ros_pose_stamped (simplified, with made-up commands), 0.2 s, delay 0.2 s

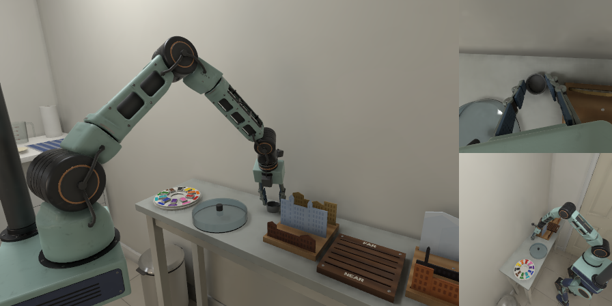R 649 148 43, 33 27 -91, 65 -76 0, 50. Base. Camera 59 -591 504, 47 84 -28, 87 -50 -4
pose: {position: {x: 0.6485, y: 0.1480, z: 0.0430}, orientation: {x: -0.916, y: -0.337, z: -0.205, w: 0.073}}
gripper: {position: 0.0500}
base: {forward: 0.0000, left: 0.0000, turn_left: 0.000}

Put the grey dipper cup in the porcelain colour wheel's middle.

pose: {position: {x: 0.6235, y: 0.1778, z: 0.0955}, orientation: {x: -0.913, y: -0.344, z: -0.205, w: 0.076}}
gripper: {position: 0.0453}
base: {forward: -0.0001, left: 0.0000, turn_left: 0.000}
